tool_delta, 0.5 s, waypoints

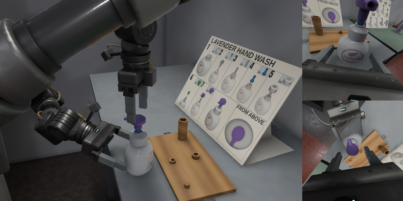R -37 323 602, -1 100 0, 32 0 95, 70. L -61 455 608, 92 26 -30, -31 0 -95, 110. Base. Camera 500, 0 44 90, 100 1 0

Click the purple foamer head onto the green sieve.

R501500454500500500500 L501500447500500500500 B500500500
